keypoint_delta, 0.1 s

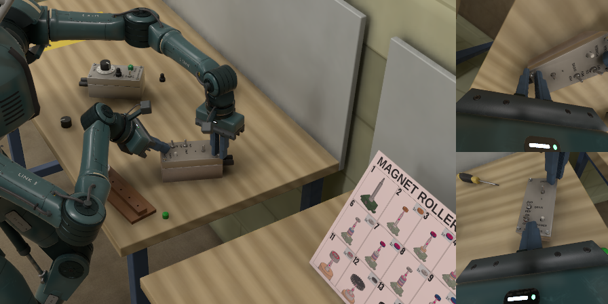R -135 1165 1458, 67 66 35, 46 0 -89, 0. L 2 1167 1448, 0 100 0, -84 0 55, 13. Base. Camera 1247, 1 63 78, 100 -2 0

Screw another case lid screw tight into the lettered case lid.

R502507500494504501498504493 L501500500495500485506500515 B500500500
